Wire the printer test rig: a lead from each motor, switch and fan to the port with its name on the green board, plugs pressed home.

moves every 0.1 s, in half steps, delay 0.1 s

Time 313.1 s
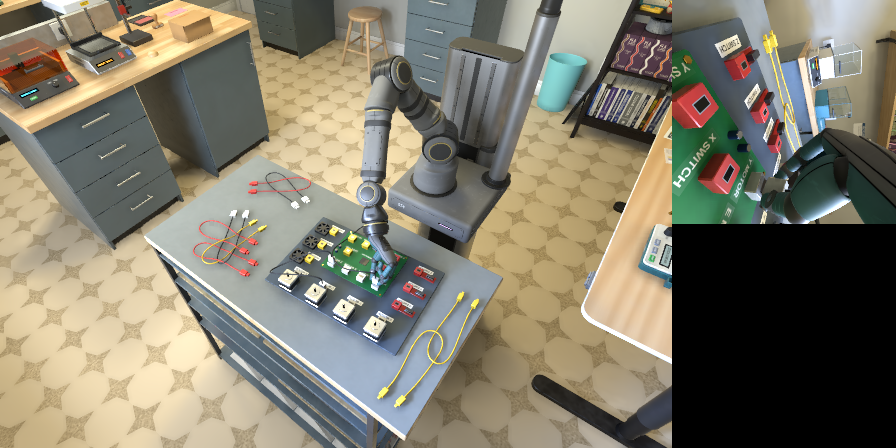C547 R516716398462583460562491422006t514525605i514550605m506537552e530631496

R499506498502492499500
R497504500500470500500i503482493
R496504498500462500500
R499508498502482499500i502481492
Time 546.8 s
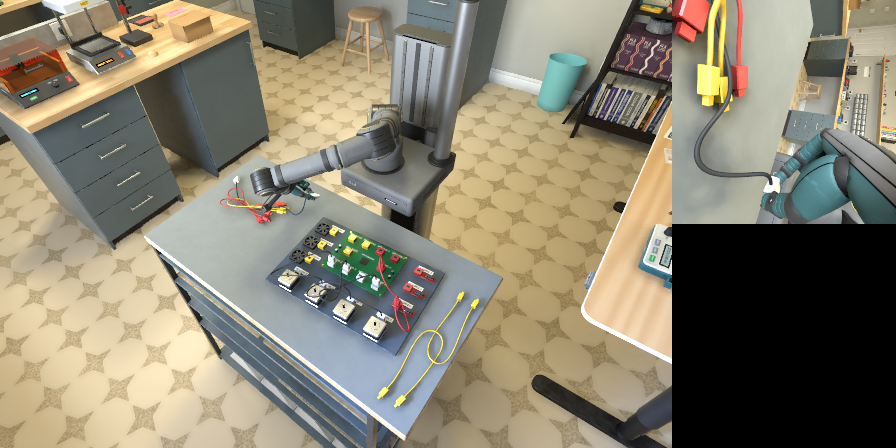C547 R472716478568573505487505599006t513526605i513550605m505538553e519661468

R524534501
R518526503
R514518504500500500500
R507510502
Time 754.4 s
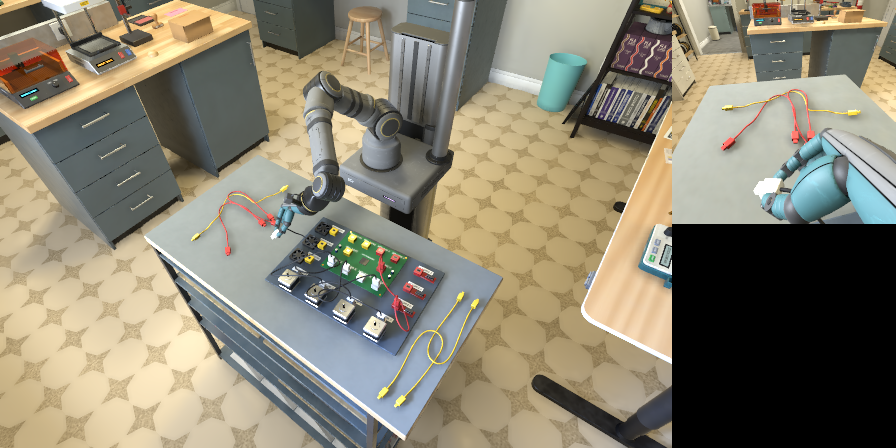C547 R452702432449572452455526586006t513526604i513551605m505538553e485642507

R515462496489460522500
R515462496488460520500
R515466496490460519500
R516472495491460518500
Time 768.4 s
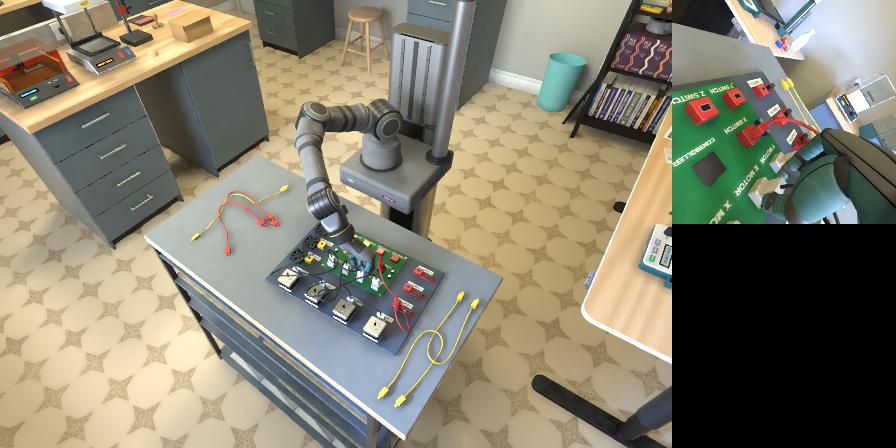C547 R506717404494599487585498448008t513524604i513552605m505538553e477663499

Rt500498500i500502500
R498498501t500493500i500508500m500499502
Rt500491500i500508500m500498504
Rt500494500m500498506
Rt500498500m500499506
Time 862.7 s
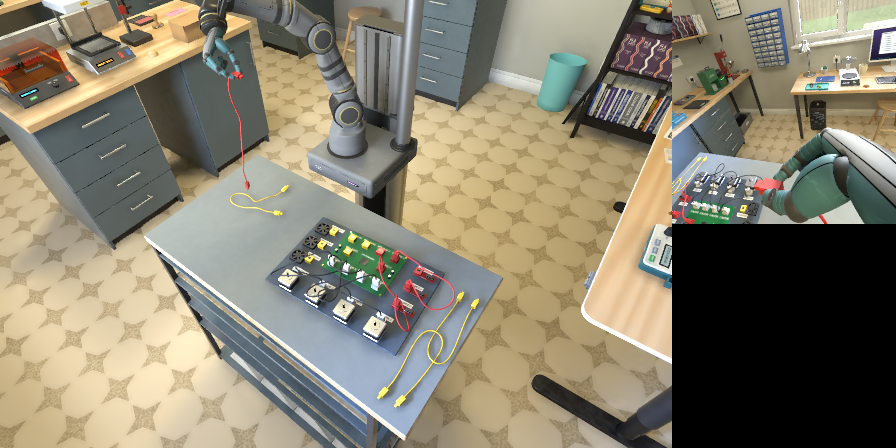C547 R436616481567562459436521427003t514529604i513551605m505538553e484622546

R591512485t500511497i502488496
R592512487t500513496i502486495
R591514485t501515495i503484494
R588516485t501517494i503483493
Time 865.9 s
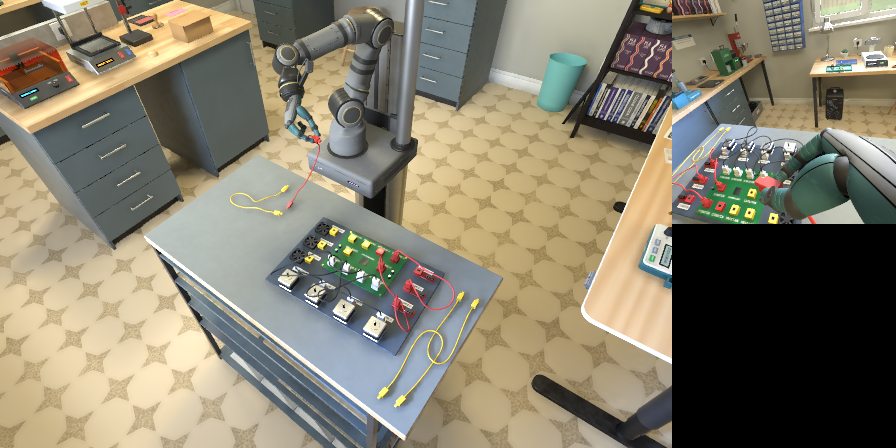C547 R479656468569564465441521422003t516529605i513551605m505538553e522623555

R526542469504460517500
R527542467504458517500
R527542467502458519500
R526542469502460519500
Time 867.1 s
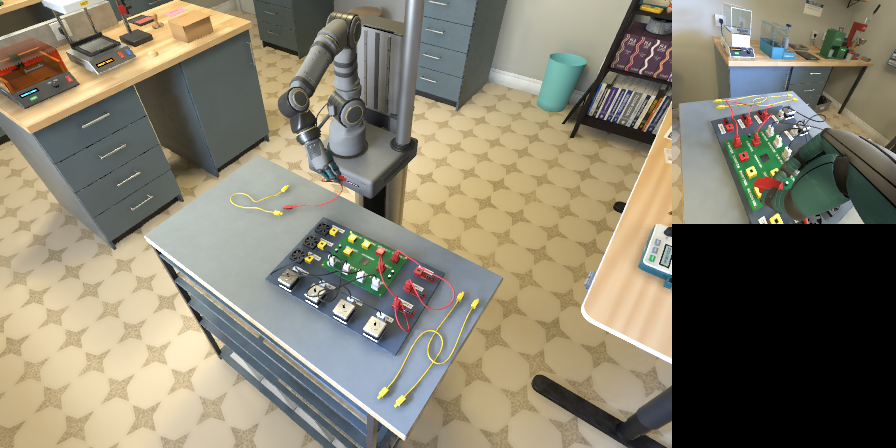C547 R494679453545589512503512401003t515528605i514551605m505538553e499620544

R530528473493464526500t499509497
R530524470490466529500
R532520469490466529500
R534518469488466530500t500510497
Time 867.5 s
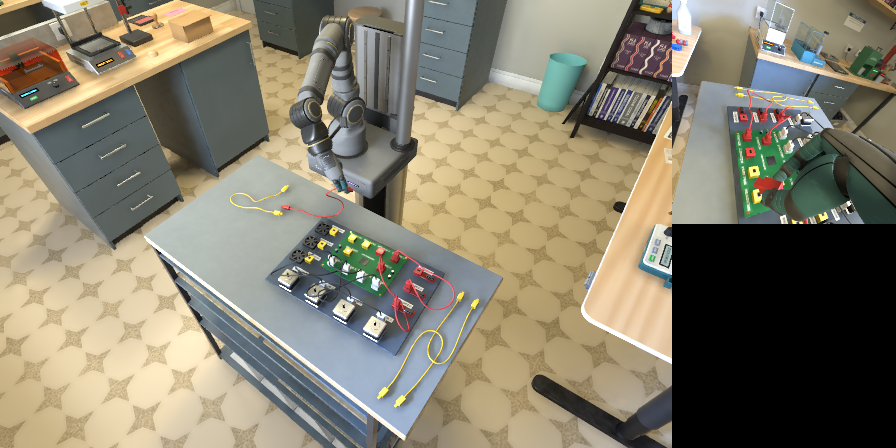C547 R498684449528595515521510403003t514528605i514551605m505538553e496620541

R533516471487466529500t500509497
R533514471484468528500
R533514471483468530500
R533512471482470528500t500510497i501490496
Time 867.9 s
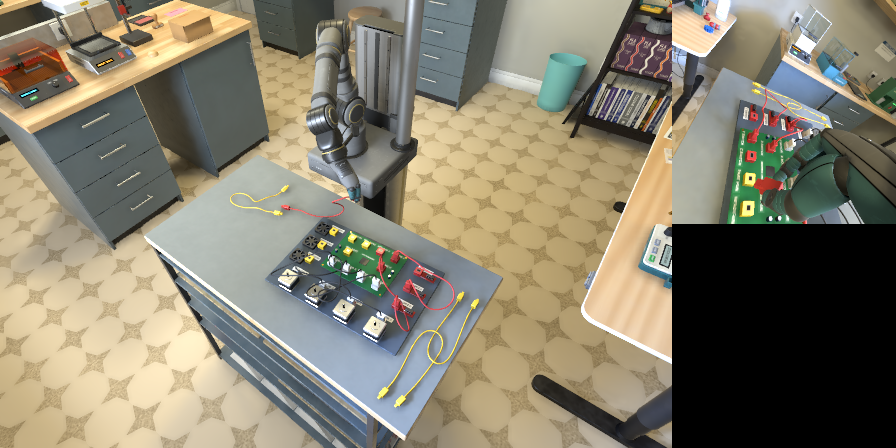C547 R505687443505599510541507409003t514528605i514551605m505538553e493621537

R533514471480470529500i501491497
R531512472479470528500
R533514473477470526500
R531512475476470525500t501509497
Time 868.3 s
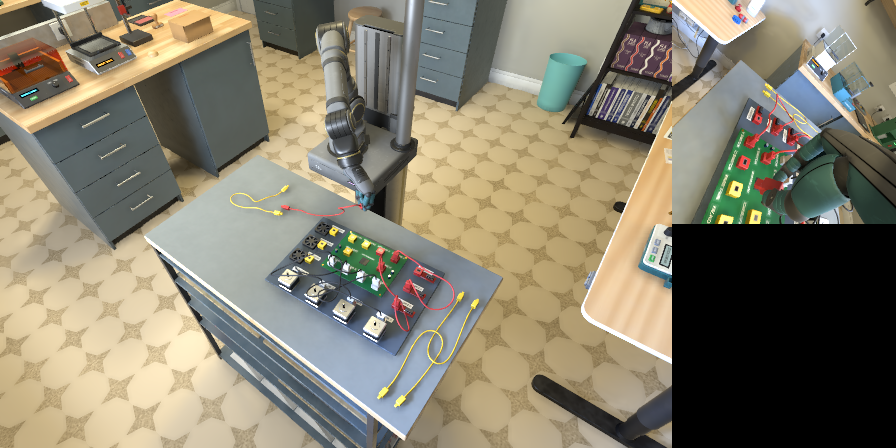C547 R509689438489599499554505416003t514528605i513551605m505538553e493622535

R529514476475470526500
R529514476475470526500
R529516476473472524500
R529516476472472523500
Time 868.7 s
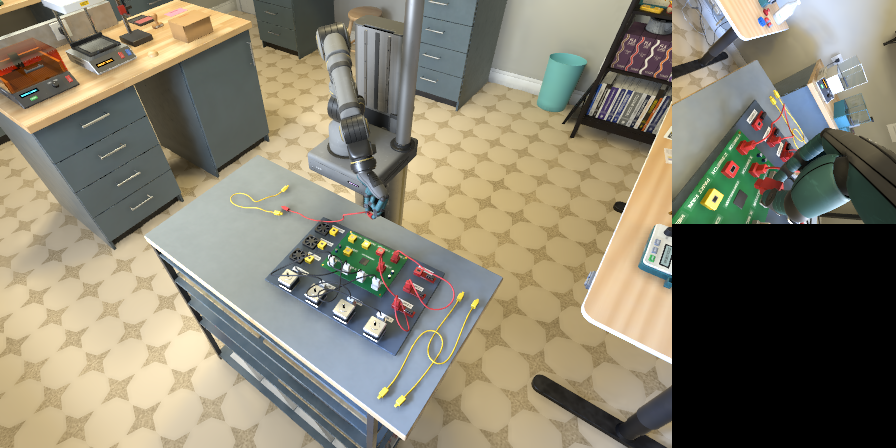C547 R515692432474594479570503429003t514528604i513551605m505538553e493623532

R527516476470472520500
R525520477471474518500
R519532482476480515500
R514544489483486511500
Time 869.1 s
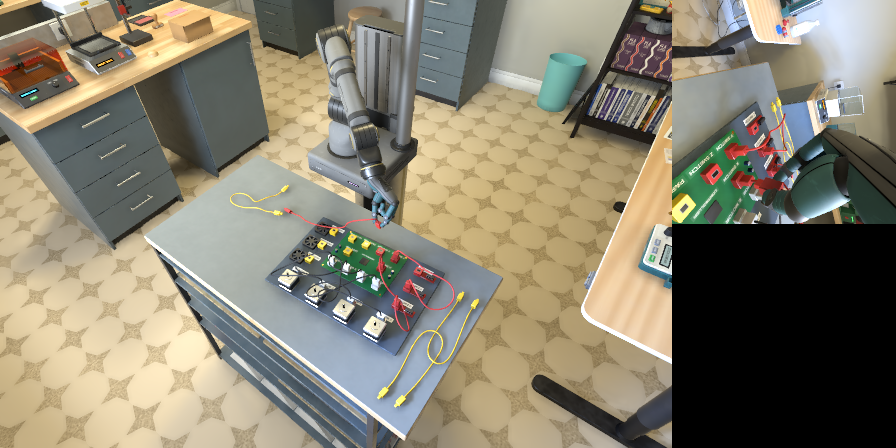C547 R519695428469586460579501439003t514528604i513551605m505538553e493623531

R506546495489492506500
R502540499
R498524501
R498510501
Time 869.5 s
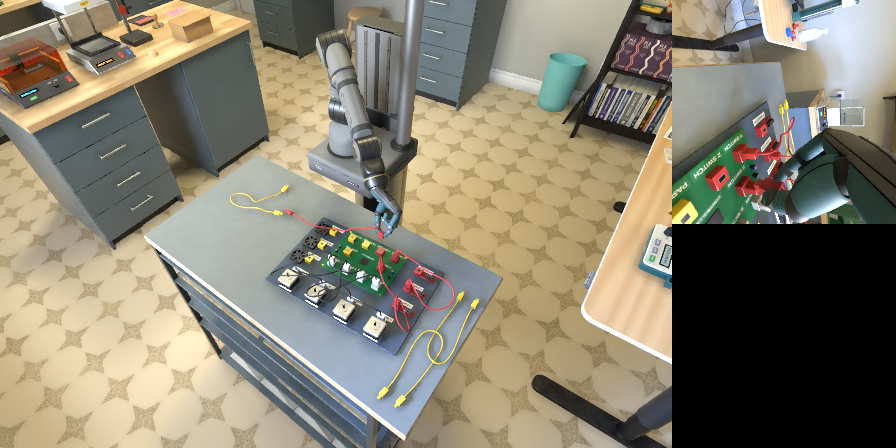C547 R521703426468582454582500443003t514528604i513551605m505538553e493625527

hold
hold
hold
hold
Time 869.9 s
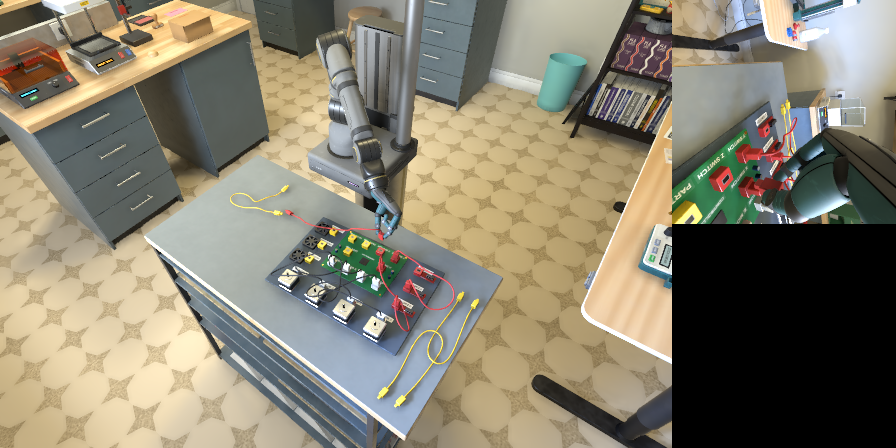C547 R521703426468582454582500443003t514528604i513551605m505538553e493625527

hold
hold
hold
hold
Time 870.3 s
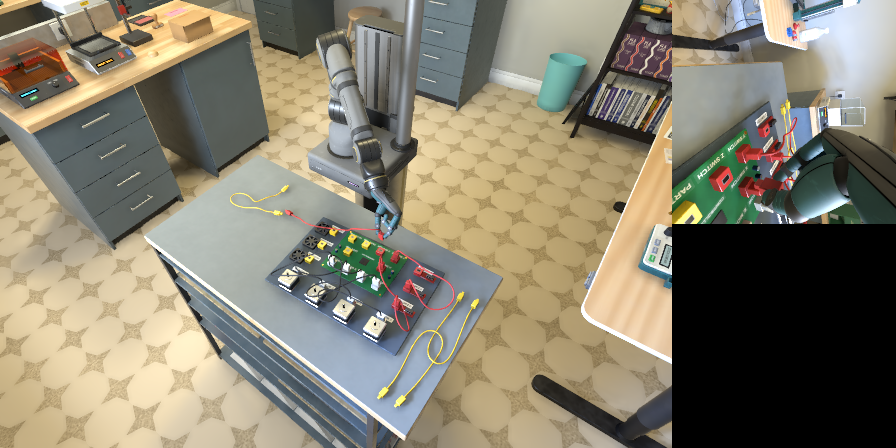C547 R521703426468582454582500443003t514528604i513551605m505538553e493625527

hold
hold
hold
hold
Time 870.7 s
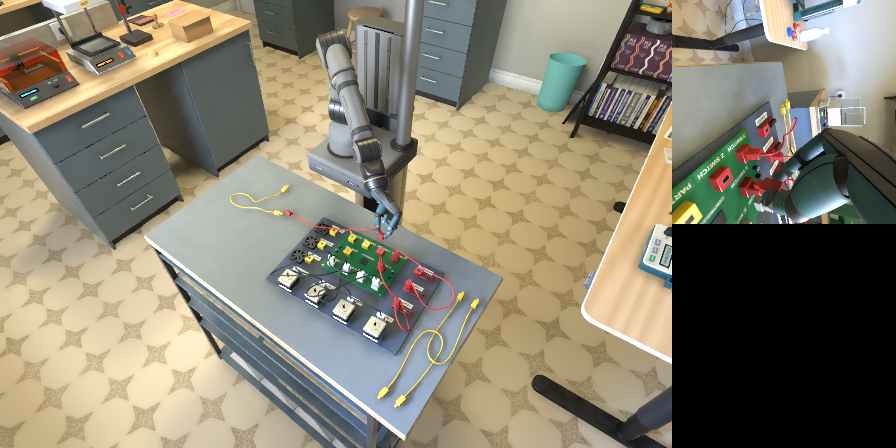C547 R521703426468582454582500443003t514528604i513551605m505538553e493625527

R497502500
R497508500498500501500
R498518501497500503500t501508498
R498526501495500504500i501492497
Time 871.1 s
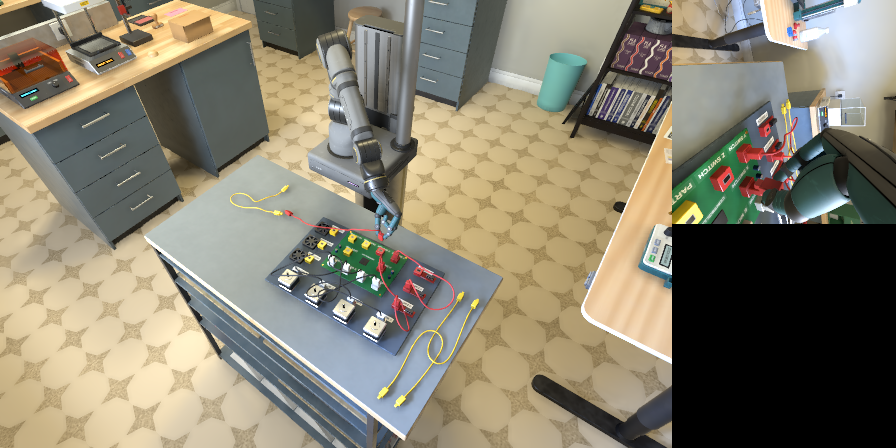C547 R521704426467582453582500443003t514528604i513551605m505538553e494625526

R500530503494502505500
R498530501494502505500
R500526503494502505500
R498524501495500504500
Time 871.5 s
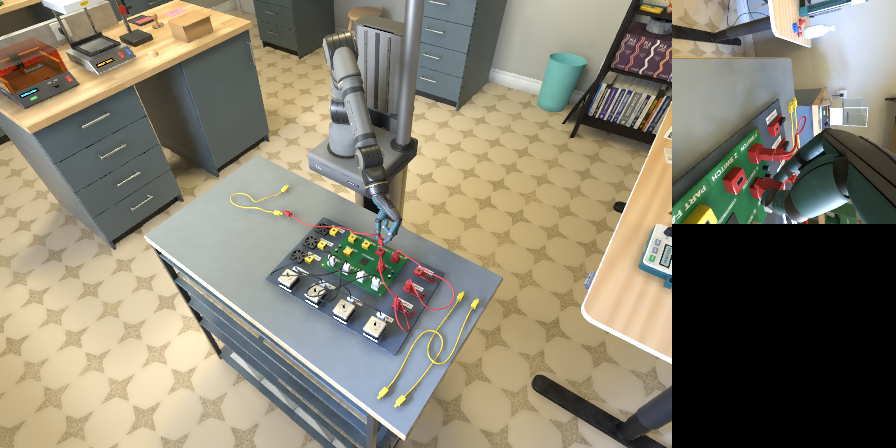C547 R521710426464579450582501442004t514528605i513550605m505538553e499625524

R498520501
R497518500498500501500
R497512500
R498510501
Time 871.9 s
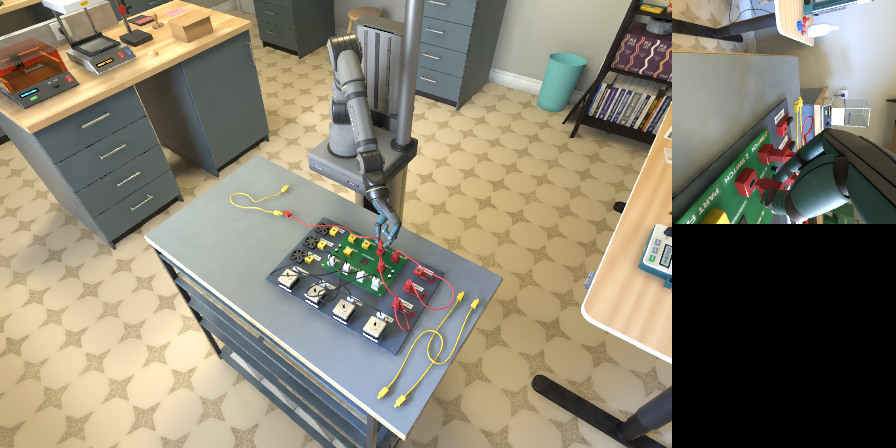C547 R521714426463578449582501442004t514528605i513550605m505538553e501626523

R497506503
R498504501
hold
hold
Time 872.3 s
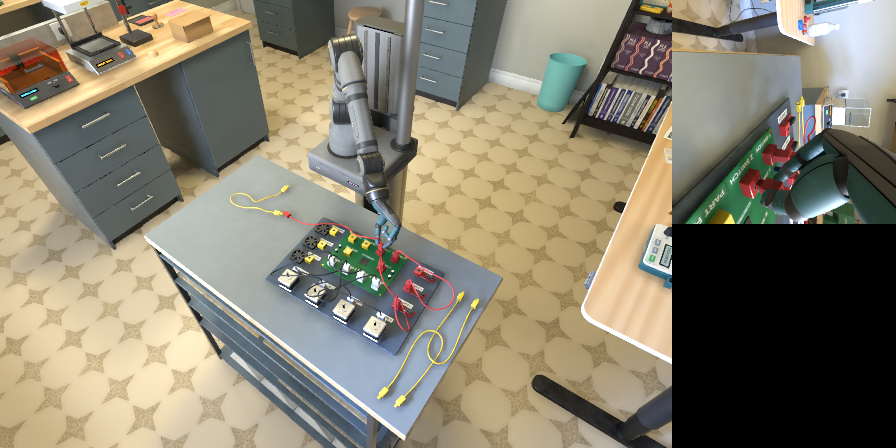C547 R521714426463578449582501442004t514528605i513550605m505538553e501626522

hold
hold
hold
hold
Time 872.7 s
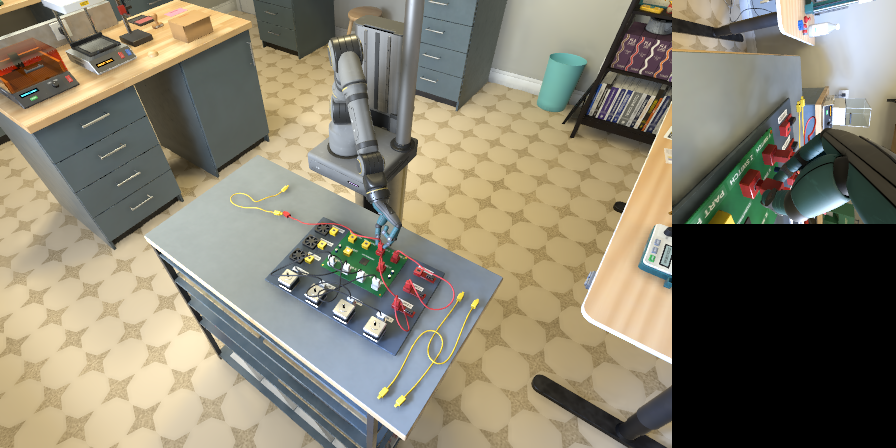C547 R521715426463578449582501442004t514528605i513550605m505538553e501626522

R497498500
R497496500
hold
R497496503
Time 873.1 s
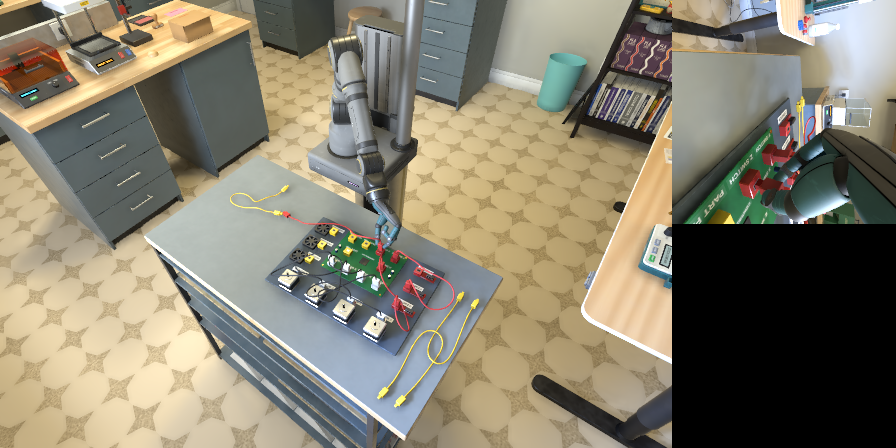C547 R521714426463578449582501442004t514528605i513550605m505538553e501626522

R497498503
R498502501
R497504500
R497504500
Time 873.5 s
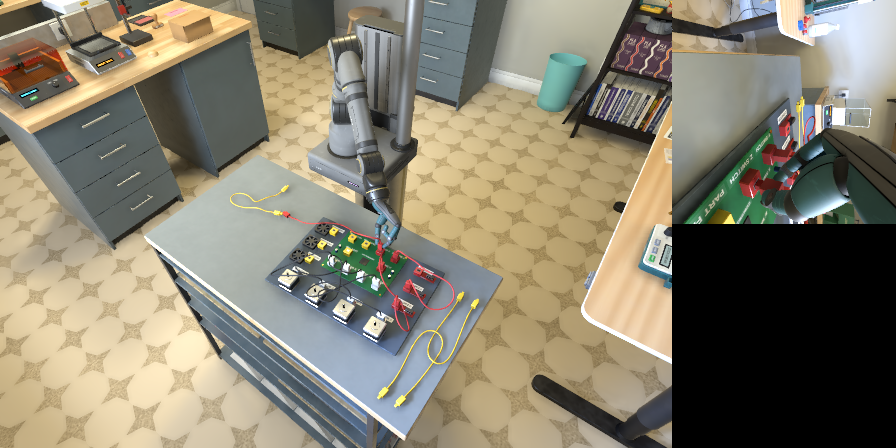C547 R521714426463578449582501442004t514528605i513550605m505538553e501626522

R498504501
hold
Rt500510497i502491497
Rt500511497i502490497
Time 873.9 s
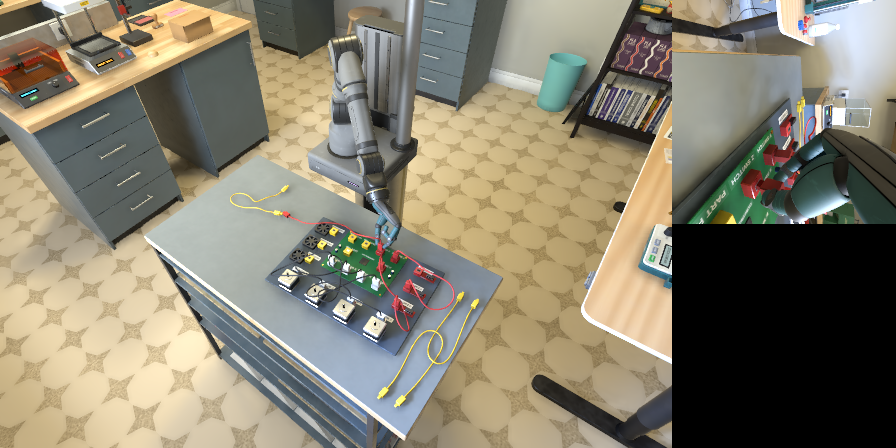C547 R521715427463578449582501442004t514528605i513550605m505538553e501626522

Rt500513496i502488496
R497500500t501514495i502486495
Rt502515494i502485494
Rt502516494i502484494
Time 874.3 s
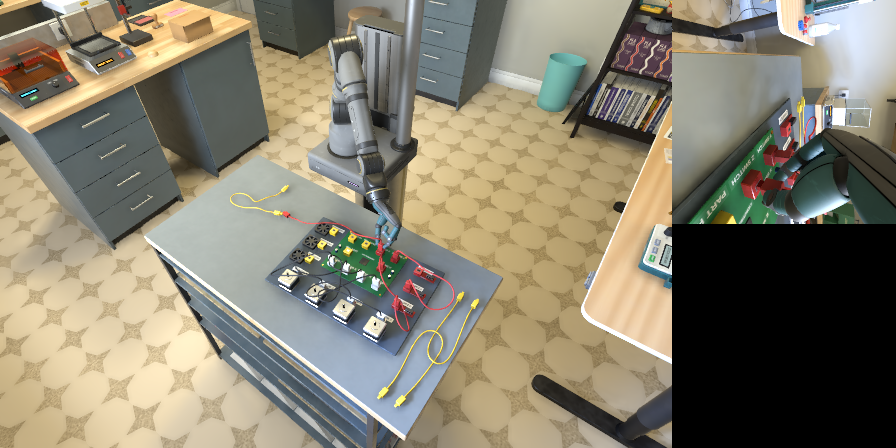C547 R521715427463578449582501442003t513529604i513551605m505538553e501626522

R497496500t502515495
R497494500t501510497i502489497
R498494501t501507498i501492498
Ri501493498
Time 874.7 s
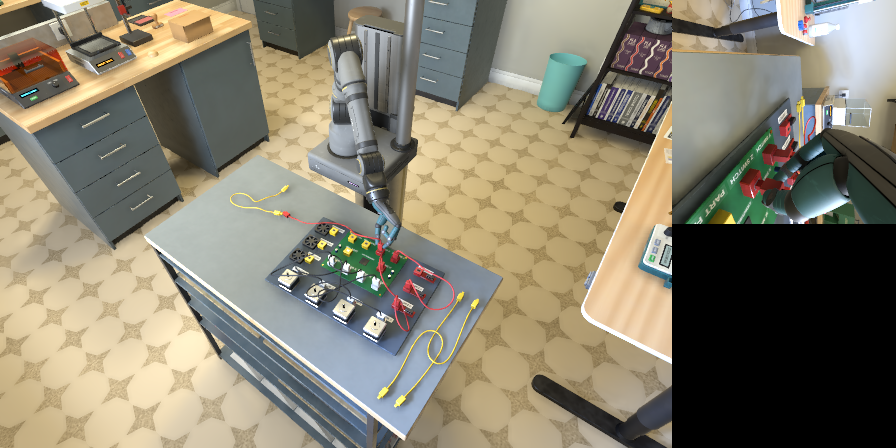C547 R521714427463578449582501442003t513529604i513551605m505538553e501626522

R497500503
R497502503m500500501
R498504501
R498504501
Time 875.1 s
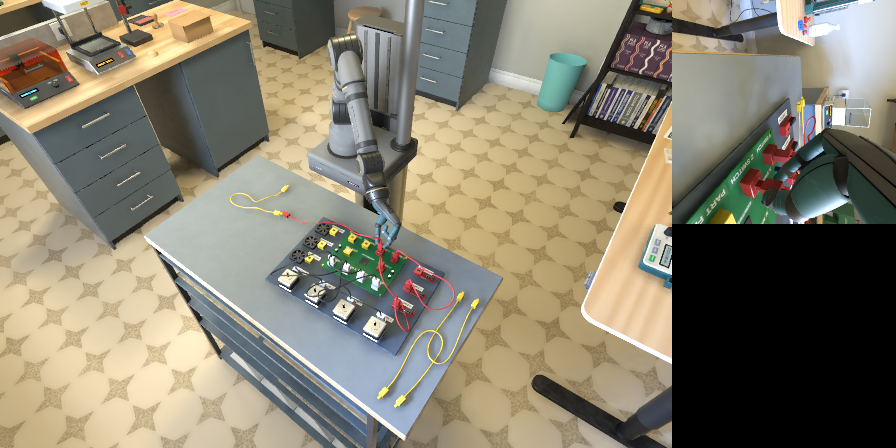C547 R521714427463578449582501442003t514529604i513551605m505538553e501626523

hold
R497502500t501508498i502491497
Rt501510497i502489496
Rt501512497i502487496
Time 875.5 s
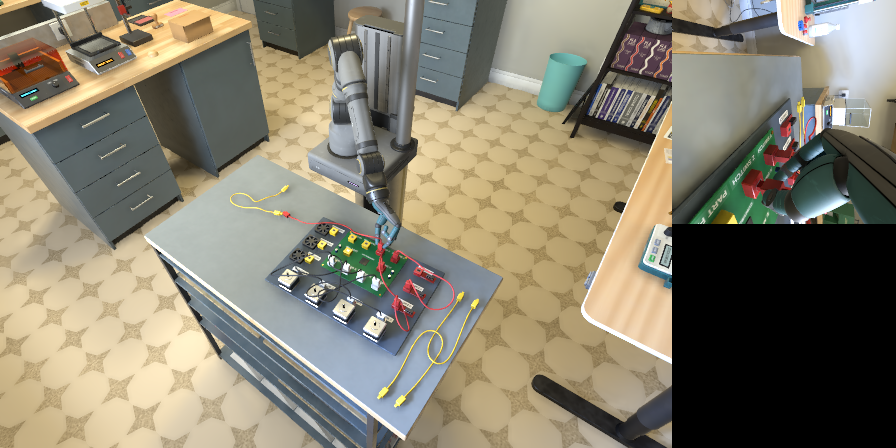C547 R521715427463578449582501442003t513528604i513551605m505538553e501626522

Rt502514496i502486495m500500499
Rt502517494i503484494
R497500500t502517493i503483493
R499498498
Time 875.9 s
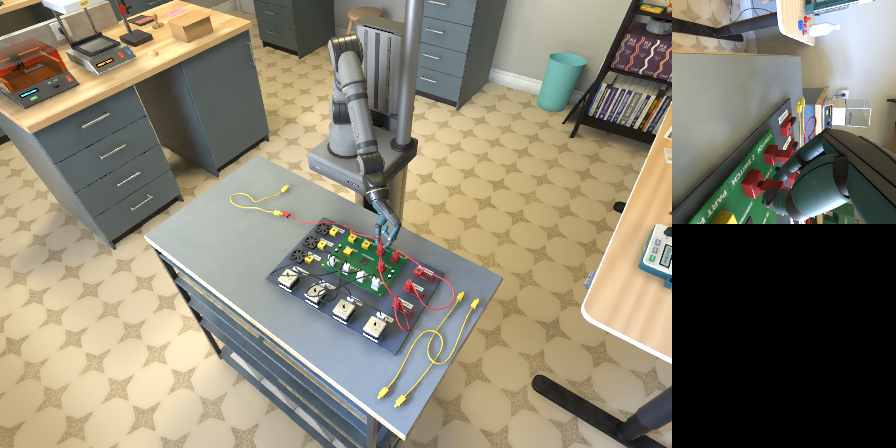C547 R521715427463578449582501442003t513529605i514551605m506538553e501626522

Ri502482493
Rt502513496i503486495
R499500498t501508498i501491497
R499502498t501507498i501492497
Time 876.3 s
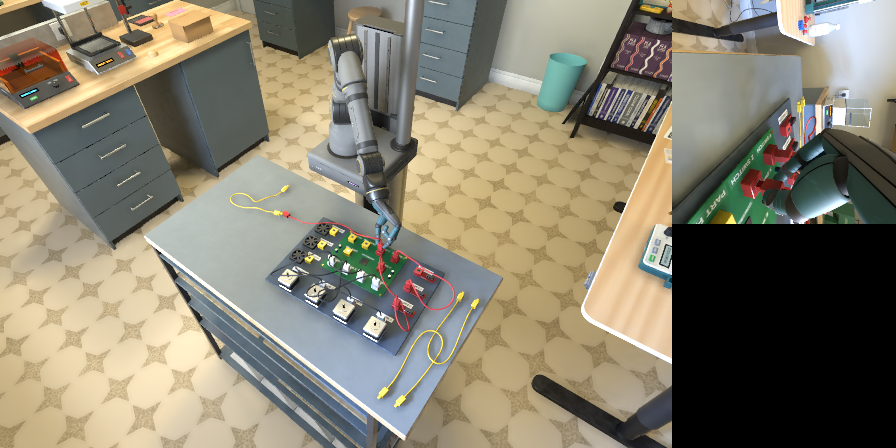C547 R521715427463578449582501442003t514529604i513550605m506538552e501626522

R499504498t501508498
hold
Rt502511497i502490497
R497502500t502513496i502489496
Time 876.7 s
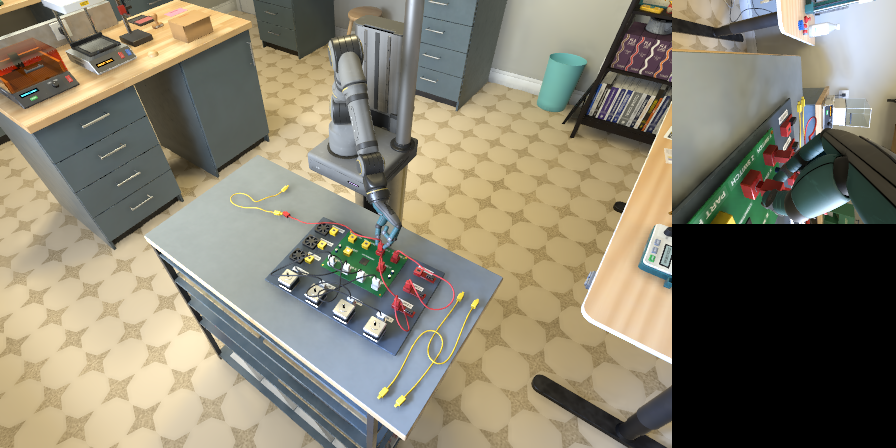C547 R521715426463578449582501442004t513528605i513550605m506538552e501626522

Rt502515495i502487496
Rt502516494i502485494
Rt503518493i503484493
R497504500503500497500
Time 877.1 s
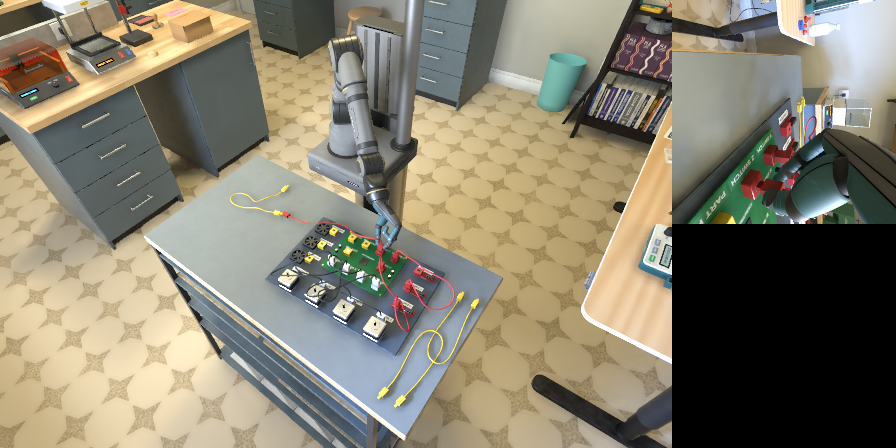C547 R521715426463578449582501442003t513529604i513550605m506538552e501626522

R497504500515500490500t503517494i503484494
R496502498526500481500
R492500494532502476500
R491498492534502475500e402536472
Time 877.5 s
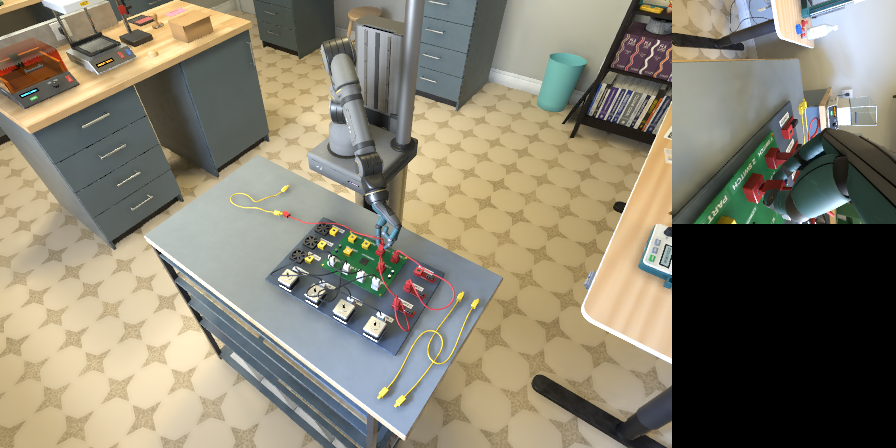C547 R522715427469585457582501442002t513529604i514550605m506538552e496627521

R492498494534500475500e409542471
R491498495535500474500
R493498495535500474500t505516495
R495498497532500476500
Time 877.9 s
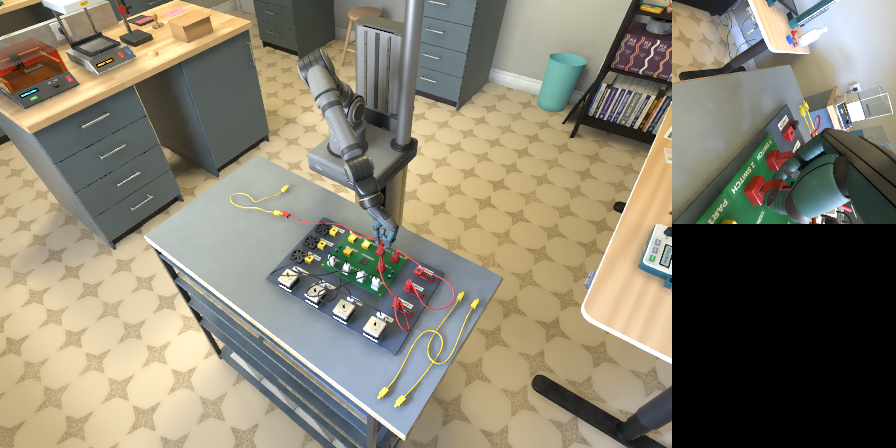C547 R521715426482595476582501442002t513529604i514551605m506538552e481633516

R496500498520500484500
R497500500t500516494
hold
hold
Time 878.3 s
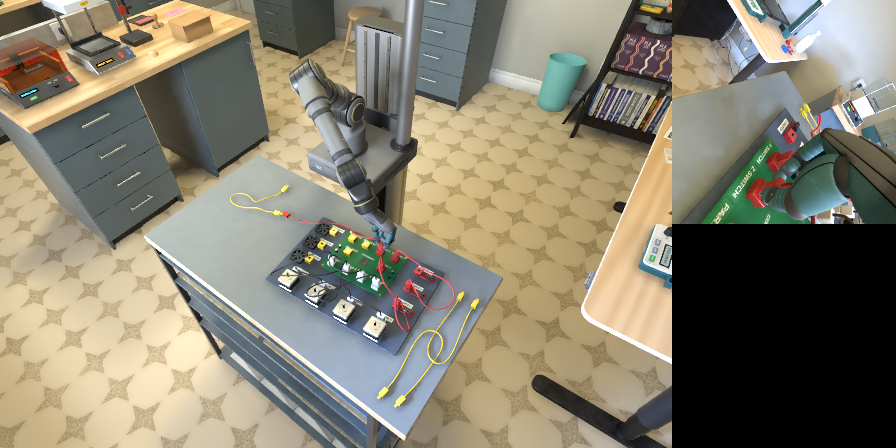C547 R521715426490599487582500442001t514530604i514550605m506538552e475639512

Rt501514495i502486495
Rt501512496i501487496
Rt501509497i500491497
Rt502511496i501488496
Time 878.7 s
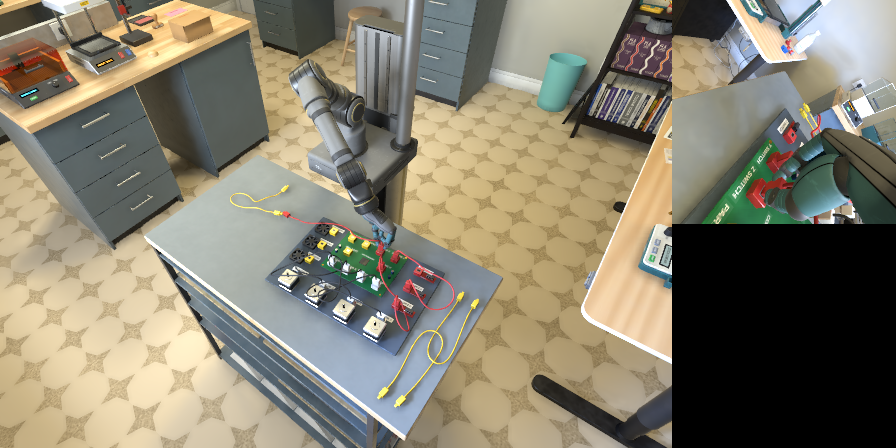C547 R521715426490599487582500442001t512530604i514550606m506538552e475639512

Rt502513496i502486495
Rt502516495i503484494
R498500501500502500500t503522491i504478490
R497502500500504500500
